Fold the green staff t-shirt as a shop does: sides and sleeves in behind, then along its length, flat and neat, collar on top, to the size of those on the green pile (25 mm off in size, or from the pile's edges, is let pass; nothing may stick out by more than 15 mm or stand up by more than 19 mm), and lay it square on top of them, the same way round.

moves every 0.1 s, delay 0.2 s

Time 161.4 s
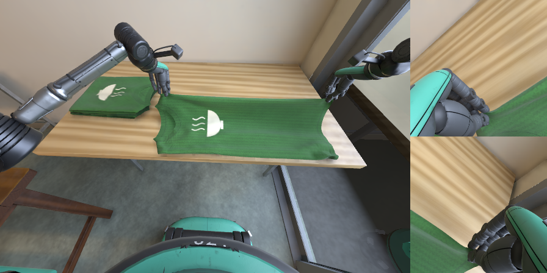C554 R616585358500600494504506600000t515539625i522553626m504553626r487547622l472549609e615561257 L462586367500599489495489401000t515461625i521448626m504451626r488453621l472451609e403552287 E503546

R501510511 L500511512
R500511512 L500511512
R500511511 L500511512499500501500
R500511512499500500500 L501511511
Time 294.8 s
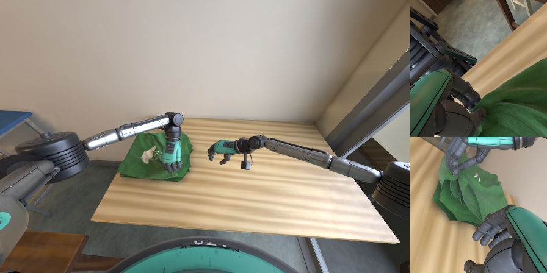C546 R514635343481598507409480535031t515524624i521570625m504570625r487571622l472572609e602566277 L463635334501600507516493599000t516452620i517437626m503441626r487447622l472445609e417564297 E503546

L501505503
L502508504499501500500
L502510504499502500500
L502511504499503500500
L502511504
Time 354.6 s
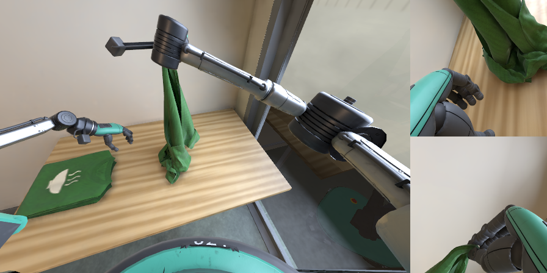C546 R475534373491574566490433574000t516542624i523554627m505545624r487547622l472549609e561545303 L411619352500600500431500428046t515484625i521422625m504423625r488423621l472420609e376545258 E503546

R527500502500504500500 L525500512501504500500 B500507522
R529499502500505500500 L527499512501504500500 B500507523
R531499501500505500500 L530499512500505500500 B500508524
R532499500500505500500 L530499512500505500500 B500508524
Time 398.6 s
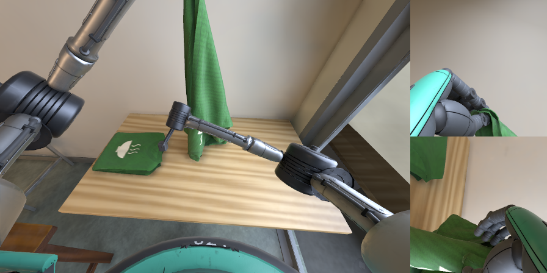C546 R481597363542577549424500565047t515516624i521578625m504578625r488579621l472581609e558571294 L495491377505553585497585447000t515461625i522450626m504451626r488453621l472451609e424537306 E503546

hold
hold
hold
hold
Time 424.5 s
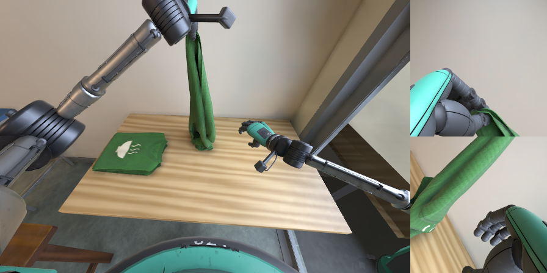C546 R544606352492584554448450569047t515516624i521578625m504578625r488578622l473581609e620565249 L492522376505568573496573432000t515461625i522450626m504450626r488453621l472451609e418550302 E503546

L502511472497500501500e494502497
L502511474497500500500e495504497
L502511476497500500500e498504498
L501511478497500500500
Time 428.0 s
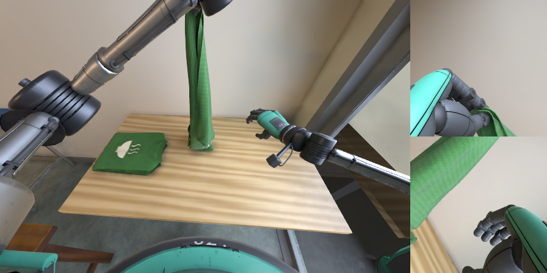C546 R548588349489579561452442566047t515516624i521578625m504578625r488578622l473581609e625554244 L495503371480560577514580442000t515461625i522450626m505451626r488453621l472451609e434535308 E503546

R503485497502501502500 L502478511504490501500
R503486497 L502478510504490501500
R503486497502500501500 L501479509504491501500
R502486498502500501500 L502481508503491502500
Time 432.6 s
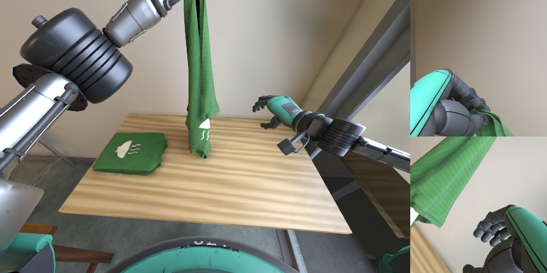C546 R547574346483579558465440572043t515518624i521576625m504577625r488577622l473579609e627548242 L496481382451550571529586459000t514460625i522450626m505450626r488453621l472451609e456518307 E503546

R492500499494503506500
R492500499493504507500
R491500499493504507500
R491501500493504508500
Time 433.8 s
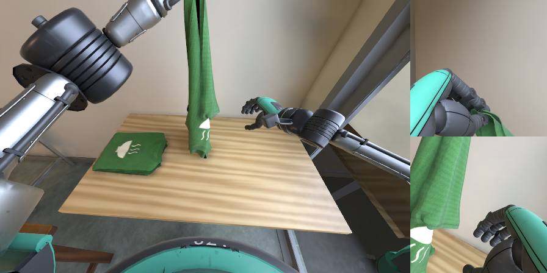C546 R535575345462583540498456590043t515518624i521576625m504577625r488577622l473579609e621560252 L496481382451550571529586459000t514460625i522450626m505450626r488453621l472451609e456518307 E503546

R490502500495507512500
R490502501496507512500
R491502501497507512500
R491503501497507513500
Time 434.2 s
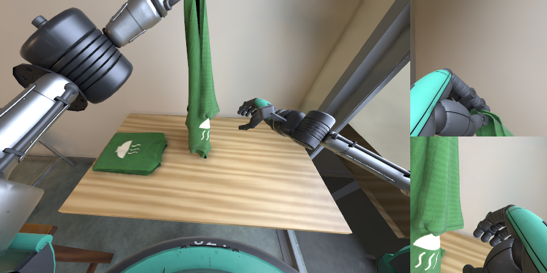C546 R531576345452579539514463592043t515518624i521576625m504577625r488577622l473579609e618566253 L496481382451550571529586459000t514460625i522450626m505450626r488453621l472451609e456518307 E503546

R491504502497507513500e491515502
R491503503498508513500e489516502
R491503504499508512500e488518501
R491503504499508512500e486519500
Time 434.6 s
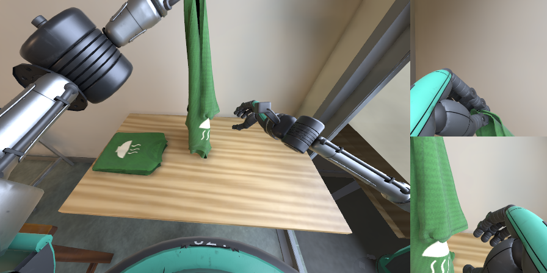C546 R527577346442570541529471591043t515518624i521576625m504577625r488577622l473579609e614572254 L496481382451550571529586459000t514460625i522450626m505450626r488453621l472451609e456517307 E503546

R491504505499508513500
R491503505500508513500
R492503505500508512500
R492504505500508512500
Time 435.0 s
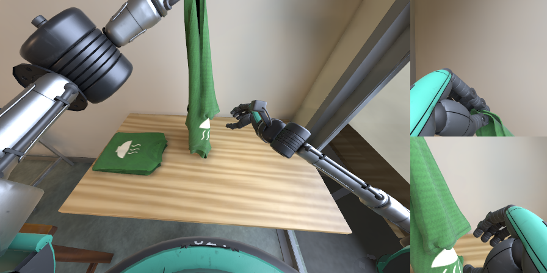C546 R523578349435560547544479587043t515518624i521576625m504577625r488577622l473579609e608580253 L496481382451550571529586459000t514460625i522450626m505450626r488453621l472451609e456517307 E503546

R492504506501508512500
R492504506502508511500
R493504506502508510500
R493504506501508510500
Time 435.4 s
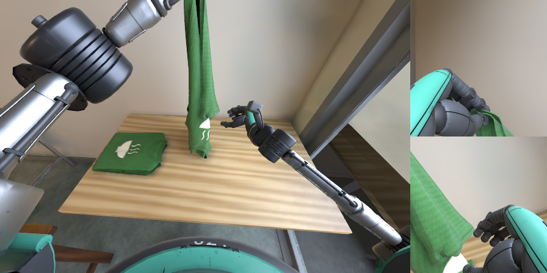C546 R520579351432548555556486581043t515518624i521576625m504577625r488577622l473579609e600589252 L496481382451550571529586459000t514460625i522450626m505450626r488453621l472451609e456517307 E503546

R493503506502508510500e480514497
R494503505502507509500
R494503505502507509500
R494503505502507508500
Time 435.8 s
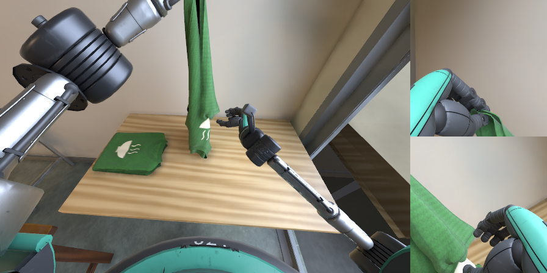C546 R517580354433537564566493575043t515518624i521576625m504577625r488577622l473579609e591595251 L496481382451550571529586459000t514460625i522450626m505450626r488453621l472451609e456518307 E503546

R494503504502506507500
R495502504502505506500
R496502503502504505500
R498501502501503503500
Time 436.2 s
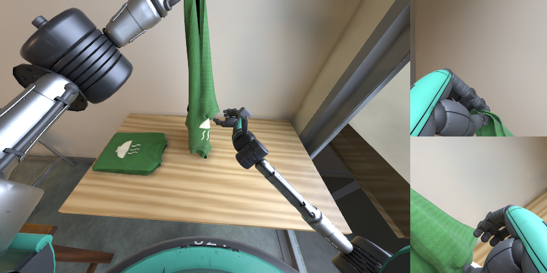C546 R515581357435529570573498568043t515518624i521576625m504577625r488577622l473579609e584599249 L496481382451550571529586459000t514460625i522450626m505450626r488453621l472451609e456518307 E503546

hold
hold
hold
hold
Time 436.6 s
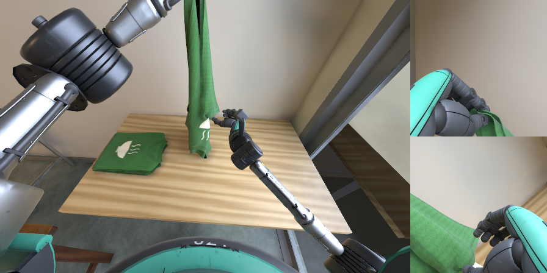C546 R515581357436526572575500566043t515518624i521576625m504577625r488577622l473579609e581600248 L496481382451550571529586459000t514460625i522450626m505450626r488453621l472451609e456518307 E503546

R497500502
R494501506
R492502509
R491503510
R490504511
R490504512
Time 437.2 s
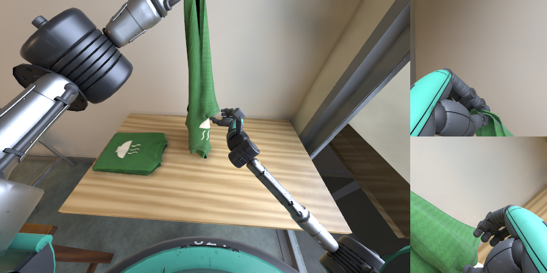C546 R512582360436526572575500567043t515518624i521576625m504577625r488577622l473579609e578601251 L496481382451550571529586459000t514460625i522450626m505450626r488453621l472451609e456518307 E503546

R490503511
R491503510
R492502509e494499509
R493502507
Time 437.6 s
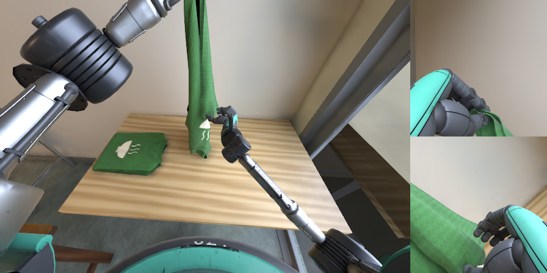C546 R508584365436526572575500567043t515518624i521576625m504577625r488577622l473579609e573601255 L496481382451550571529586459000t514460625i522450626m505450626r488453621l472451609e456518307 E503546

R496501504
hold
hold
hold
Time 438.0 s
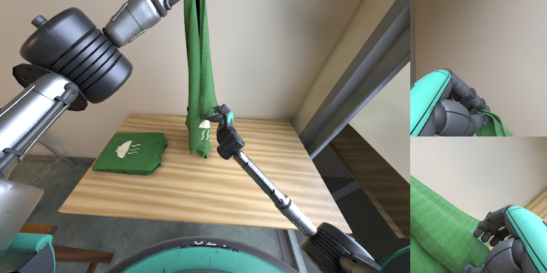C546 R506584367436526572575500567043t515518624i521576625m504577625r488577622l473579609e572601257 L496481382451550571529586459000t514460625i522450626m505450626r488453621l472451609e456517306 E503546

hold
hold
hold
hold
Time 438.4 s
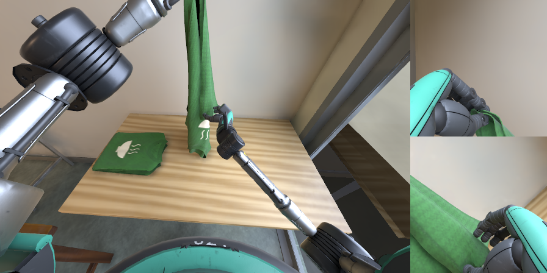C546 R506584367436526572575500567043t515518624i521576625m504577625r488577622l473579609e572601257 L496481382451550571529586459000t514460625i522450626m505450626r488453621l472451609e456517307 E503546

hold
hold
hold
R500500500
Rt500501500i500499500m500499500r500499500
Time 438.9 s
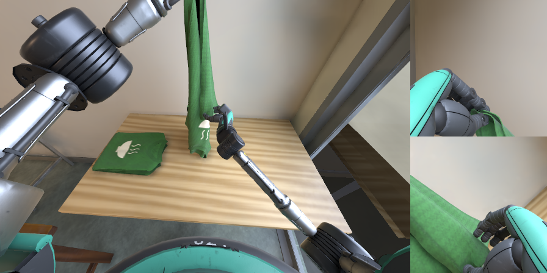C546 R506584367436526572575500567043t515518624i521576625m504576625r488576622l473579609e572601257 L496481382451550571529586459000t514460625i522450626m505450626r488453621l472451609e456517307 E503546

Rt500504500i500495500m500495500r500495500l499496500
hold
Rt500504500i500495500m500495500r500495500l500496500
Rt500504500i500495500m500495500r500495500l500495500
Ri500495500m500495500r500495500
Rt500504500i500495500m500495500r500495500l500495500
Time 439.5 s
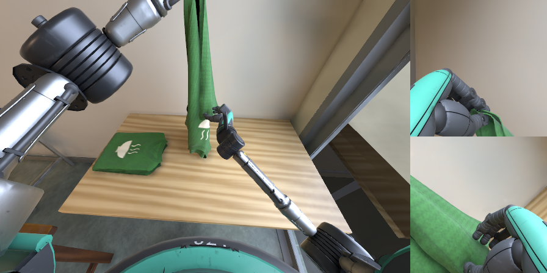C546 R506584367436526572575500567032t515522624i521570625m504570625r488570622l473574609e572601257 L496481382451550571529586459000t514460625i522450626m505450626r488453621l472451609e456517307 E503546

Rt500504500i500495500m500495500r500495500l500495500
Rt500504500i500495500m500495500r500495500l500495500
Rt500504500i500495500m500495500r500495500l500495500
Rt500504500i500495500m500495500r500495500l500495500
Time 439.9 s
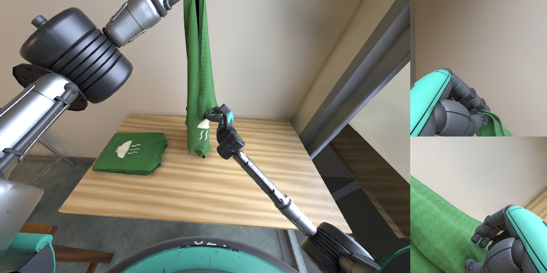C546 R506584367436526572575500567022t515527624i521564625m504564625r488564622l472568609e572601257 L496481382451550571529586459000t514460625i522450626m505450626r488453621l472451609e456517307 E503546

Rt500504500i500495500m500495500r500495500l500494500
Rt500504500i500494500m500495500r500495500l500494500
Rt500504500i500494500m500495500r500495500l500494500
Rt500505500i500494500m500495500r500495500l500494500
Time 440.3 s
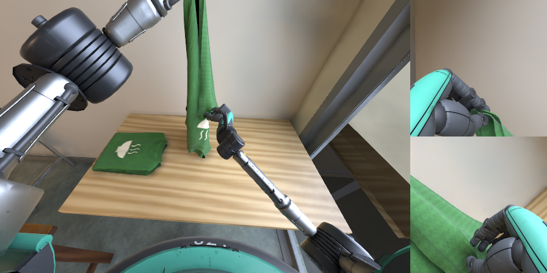C546 R506584367436526572575500567011t515531624i521557626m504558625r488558622l472561609e572601257 L496481382451550571529586459000t514460625i522450626m505450626r488453621l472451609e456517307 E503546

Rt500505500i500494500m500495500r500495500l500494500
Rt499505500i500494499m500495500r500495500l500494500
Rt499505500i500494499m500495500r500495500l500494500
Rt500506500m500495500r500495500
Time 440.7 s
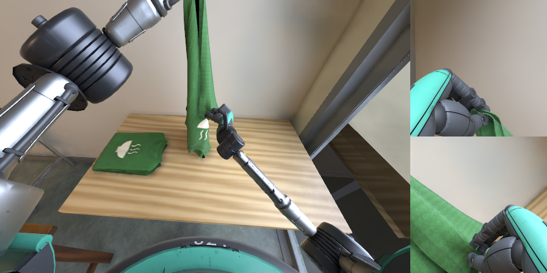C546 R506584367436526572575500567000t515536625i521551626m504552626r488551622l472554610e572601257 L496481382451550571529586459000t514460625i522450626m505450626r488453621l472451609e456517307 E503546

Rt500507499
Rt502515495i499492497m500495497
Rt504532486i497483492m501491494
Rt506544475i496476487m501487492
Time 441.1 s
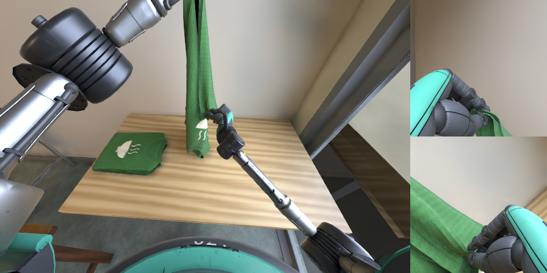C546 R506584367436526572575500567000t514537626i522550625m504549626r487547622l472550610e572601257 L496481382451550571529586459000t514460625i522450626m505450626r488453621l472451609e456517307 E503546

Rt507545473i496475486
Rt507544474i495476487
hold
Ri496475487
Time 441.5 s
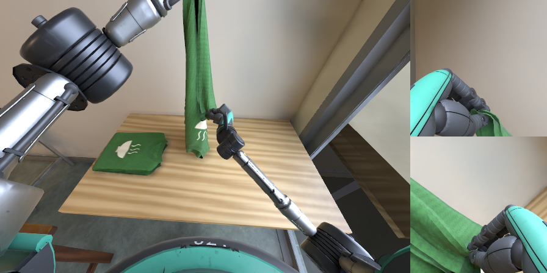C546 R506584367436526572575500567000t514540625i522549625m504549626r488547622l472550610e572601257 L496481382451550571529586459000t514460625i522450626m505450626r488453621l472451609e456517307 E503546

Rm501486492
hold
hold
hold
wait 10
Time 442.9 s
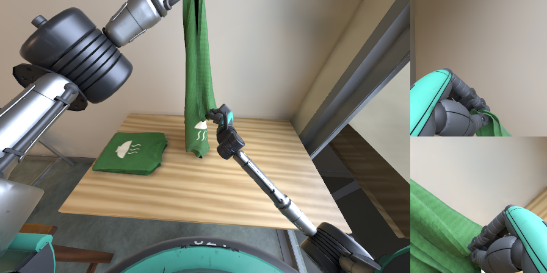C546 R506584367436526572575500567000t512541624i522548625m504550626r488547622l472550610e572601257 L496481382451550571529586459000t514460625i522450626m505450626r488453621l472451609e456517307 E503546

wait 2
R504499497
R507498494
R511497492
R513495490
R515495489
R514496489
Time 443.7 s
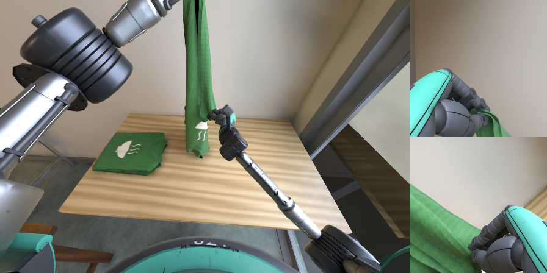C546 R509584365436526572575500566000t512541624i522548625m504550626r488547622l472549610e576601254 L496481382451550571529586459000t514460625i522450626m505450626r488453621l472451609e456517307 E503546

R514496490e516497491
R513496490e515497492
R511496491e513497492
R509498493
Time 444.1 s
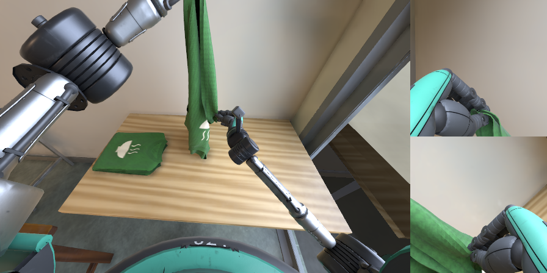C546 R515582361436526572575500567000t512541624i522548625m504550626r488547622l472549610e581600250 L496481382451550571529586459000t514460625i522450626m505450626r488453621l472451609e456517307 E503546

R506498496
hold
hold
hold
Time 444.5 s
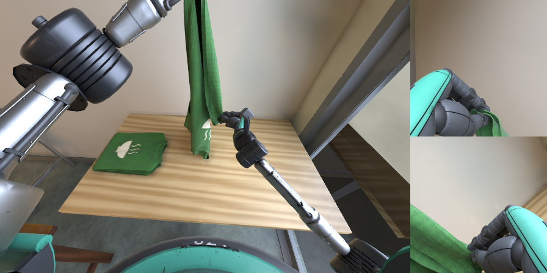C546 R518581358436526572575500567000t512541624i522548625m504550626r488547622l472549610e584599248 L496481382451550571529586459000t514460625i522450626m505450626r488453621l472451609e456518307 E503546

hold
hold
hold
hold
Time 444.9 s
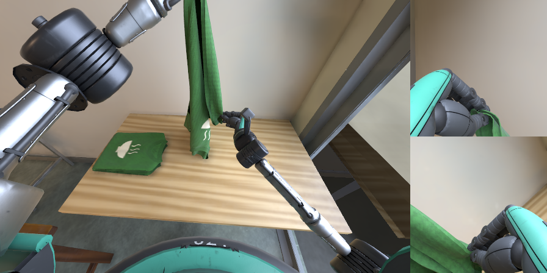C546 R518581358436526572575500567000t512541624i522548625m504550626r488547622l472549610e584599248 L496481382451550571529586459000t514460625i522450626m505450626r488453621l472451609e456518307 E503546

hold
hold
hold
hold
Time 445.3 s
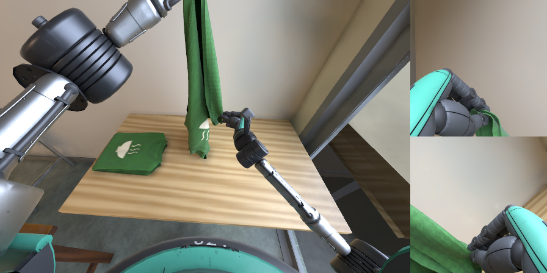C546 R518581358436526572575500567000t512541624i522548625m504550626r488547622l472549610e584599248 L496481382451550571529586459000t514460625i522450626m505450626r488453621l472451609e456518307 E503546

hold
hold
R504498499501500499500 L499499499
R508497499501500497500 L498499499500501500500
R511496499501500496500 L497500499500502500500
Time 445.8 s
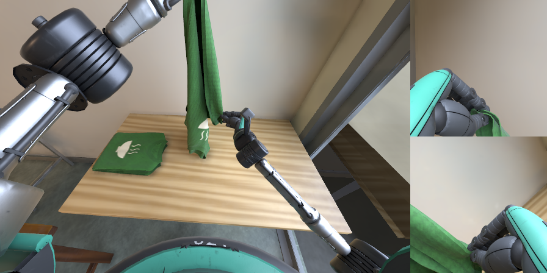C546 R519581358436526572575499567000t512541624i522548625m504550626r488547622l472549610e584599248 L496481382451550571529586459000t514460625i522450626m505450626r488453621l472451609e456518307 E503546

R511496500501500496500 L497500499500502500500
R512495500501500495500 L497500499500503500500
R513494499501500494500 L496499499
R515493499501500494500 L496499498500503500500
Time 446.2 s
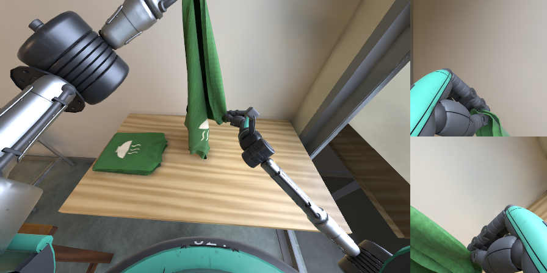C546 R523580358438529573574494567000t512541624i522548625m504550626r488547622l472549610e588597247 L494481382453550573527586458000t514460625i522450626m505450626r488453621l472451609e453519307 E503546

R515494500501501494500t509542475e515491501 L496500498500503500500e489500501
R516493500501501493500e516490502 L496500498500503500500
R516491500501500493500 L495499498500503500500
R517490500501500493500 L495500499500503500500
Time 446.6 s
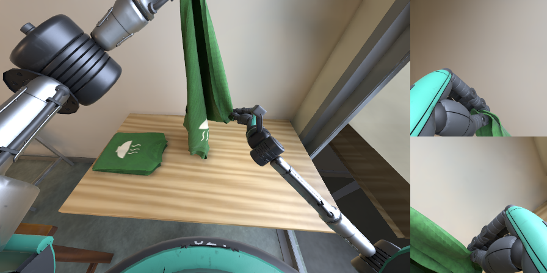C546 R530577358441533574574486566000t512541624i522548625m504550626r488547622l472549610e594594248 L493481381456550575526586457000t514460625i522450626m505450626r488453621l472451609e449519308 E503546

R517490500502500493500 L495500499500504500500
R517489500502500492500 L495500499500504500500
R518488500502500492500 L495499498500504500500
R519487501501501491500 L494499498500504500500
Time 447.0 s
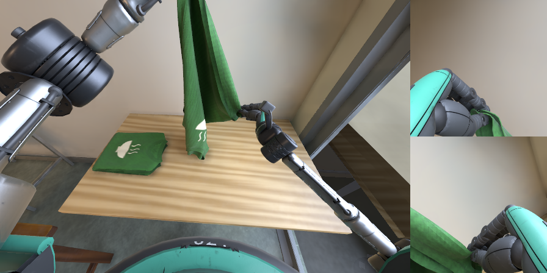C546 R537573358445538574572477566000t512542624i522548625m504550626r488547622l472549610e600590247 L491481381460550577523586455000t514460625i522450626m505450626r488453621l472451609e445521308 E503546

R519487501501501491500 L494500498500504500500
R518485501502500491500e517483501 L494500498500504500500
R518484501502500491500e518481501 L494500499500504500500
R518483502502500491500 L494499499500504500500
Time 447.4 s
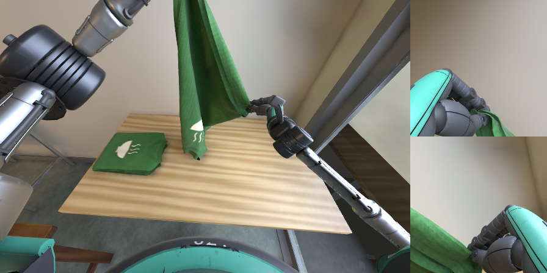C546 R545568359450543575569467564000t512542624i522547625m504551626r488547622l472549610e607584247 L489482380465550579521586454000t514460625i522450626m505450626r488453621l472451609e440522308 E503546

R518482502502500491500 L494500499501504500500
R518482502502500491500 L494500498501504500500
R518481502502501491500 L493500499500504500500
R517480503502501490500 L494499499500505500500
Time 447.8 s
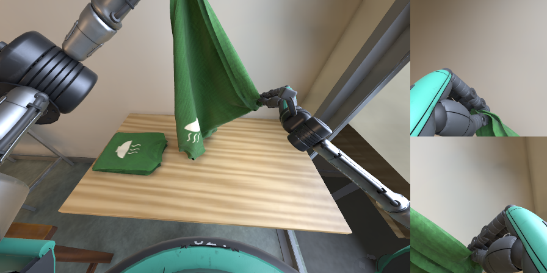C546 R552561360456547577564456563000t512542624i522547625m504551627r488547622l472549610e613576247 L487482380469550581518587454000t514460625i522450626m505450626r488453621l472451609e436525308 E503546

R516479504502500490500 L494500499500505500500
R516479504502500490500 L494500499500504500500
R515478504502500490500e511479502 L493500500500504500500
R515477504502501490500e510479502 L493500500500505500500
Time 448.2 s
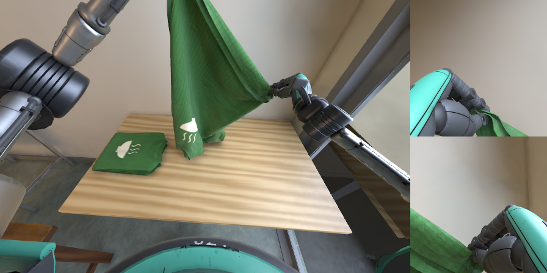C546 R559553361463550578557446562000t511542624i522548625m504552627r488547622l472549610e618569248 L485482380475550583515587452000t514460625i522450626m505450626r488453621l472451609e431526308 E503546

R514476504502501491500 L493500499500505500500
R513476504502500491500 L494500499500504500500
R512476505502500490500 L494500500500504500500
R512476505502500490500 L494500500500505500500
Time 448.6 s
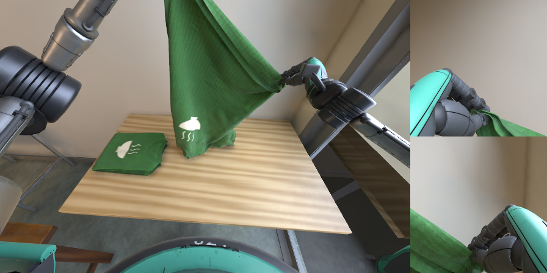C546 R565544363470553580550437560000t511543624i522547625m504552627r488547622l472549610e621562249 L482482380480550584512587451000t514460625i522450626m505450626r488453621l472451609e427529307 E503546

R511475505502500491500 L493500500500505500500
R510475505502501491500 L493500500500504500500
R508475505502501490500 L493500500500504500500
R507475505502500490500 L494500499500504500500
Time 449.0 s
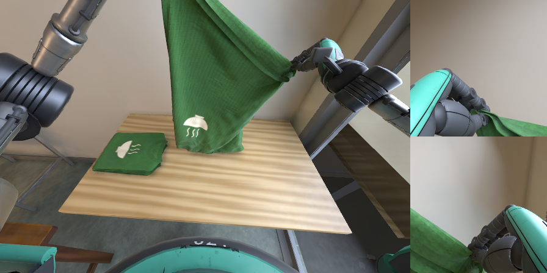C546 R570534365478554581541430558000t511543624i522547625m504553627r488547622l472550610e622557251 L480483380485550585509587451000t514460625i522450626m505450626r488453621l472451609e422531305 E503546

R508475505502500491500 L494500500500504500500
R507475505502500492500 L494500500500504500500
R506475505502500492500 L494500500500505500500
R504476505502500491500 L494500500500504500500
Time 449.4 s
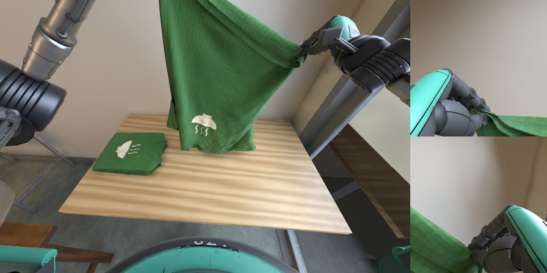C546 R574524368485554583532423556000t511543624i522547625m504553627r488547622l472549610e622553254 L478483380490550586506587450000t514460625i522450626m505450626r488453621l472451609e419532304 E503546

R504476505502501491500 L494500500500504500500e488501495
R503476505501500492500e498491511 L495500500500504500500
R502477505501500493500e498491511 L495500499500504500500
R502477504502500493500 L495499499500503500500
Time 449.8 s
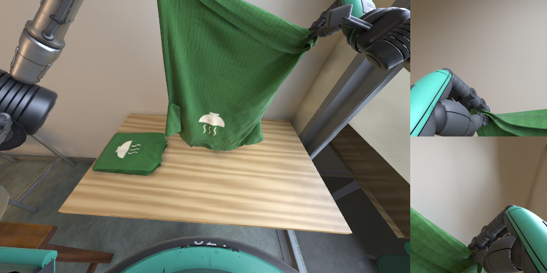C546 R575514370492554584522419554000t511543624i522547625m504553627r488547622l472549610e622550258 L476483381495550586502586450000t514460625i522450626m505450626r488453621l472451609e414533302 E503546

R502480504502500493500 L495501500500503500500
R501479504502500493500 L495500500500503500500
R500480505501500493500 L495500500500503500500
R500481504501501494500 L496500500500503500500
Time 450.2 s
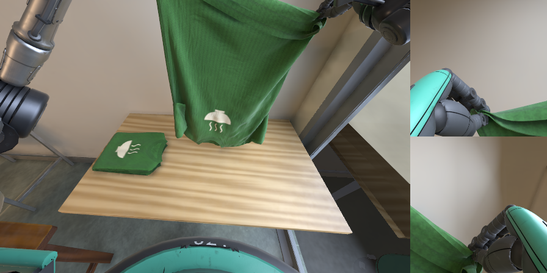C546 R576505372497553585514416552000t511543624i522547625m504553627r488547622l472549610e620547263 L474483381499550586500586450000t514460625i522450626m505450626r488453621l472451609e411534301 E503546

R500483504501501494500 L496500500500503500500
R499484503502500495500t510539476 L496500499500503500500
R499485503502500495500 L497499499
R499486502501500495500 L497500500500502500500
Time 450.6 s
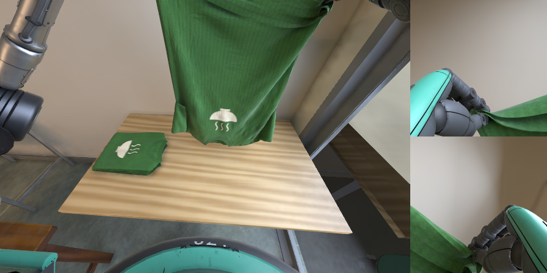C546 R576498374502551586507414551000t511543623i522547625m504553628r488547622l472549610e618545267 L472483381503550586498586450000t514460625i522450626m505450626r488453621l472451609e409535300 E503546

R500488502501500496500 L498500500500502500500
R500492501 L498500500
hold
hold
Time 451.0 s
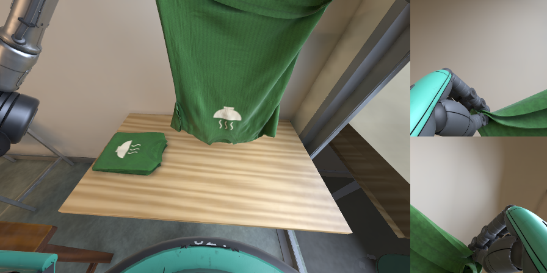C546 R576494375505550586503413550000t511543623i522547625m504553628r488547622l472549610e617544269 L472483381505550586497586450000t514460625i522450626m505450626r488453621l472451609e408535299 E503546

hold
hold
hold
hold
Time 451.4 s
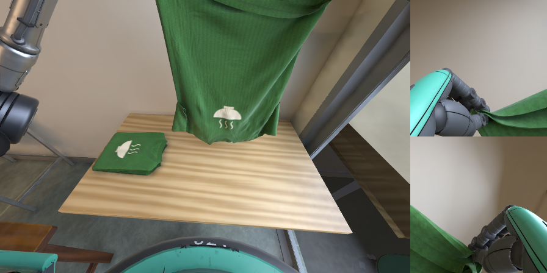C546 R576494375505550587503413550000t511543623i522547625m504553628r488547622l472549610e617544269 L471483381505550586497586450000t514460625i522450626m505450626r488453621l472451609e408535299 E503546

hold
hold
hold
hold
